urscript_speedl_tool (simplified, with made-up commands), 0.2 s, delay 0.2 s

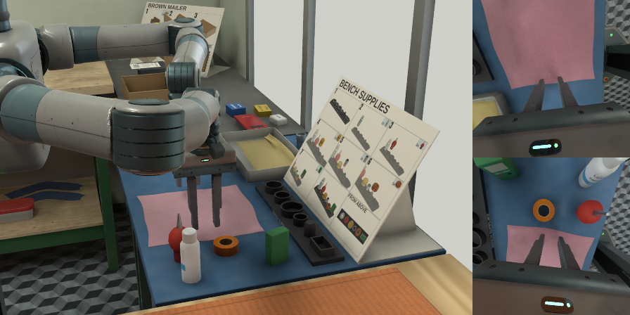R -75 620 1137, 0 100 0, -97 0 -24, 35. L -128 618 1347, 0 100 0, -97 0 -25, 35. Base. Camera 656, -1 38 92, 100 2 0

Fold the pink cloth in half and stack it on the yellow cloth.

right: speedl(in_tool([-0.010, -0.004, 0.060, 0.00, 0.00, 0.00]), a=5)
right: rq_move(185)
left: speedl(in_tool([-0.010, 0.002, 0.069, 0.00, 0.00, 0.00]), a=5)
left: rq_move(186)
set_base([0.000, 0.000, 0.00])
